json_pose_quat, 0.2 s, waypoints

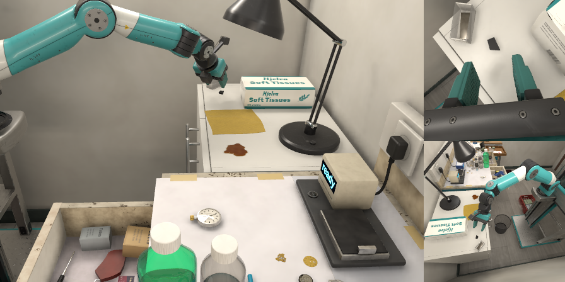R 859 193 866, 32 55 -77, 87 -50 1, 46. Camera 759 -980 1318, 7 86 -51, 100 -6 3
{"arm": {"position": [0.859, 0.193, 0.866], "rotation": [0.168, -0.814, -0.471, -0.296], "gripper": 0.046}}

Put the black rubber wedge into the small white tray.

{"arm": {"position": [0.862, 0.198, 0.856], "gripper": 0.043}}
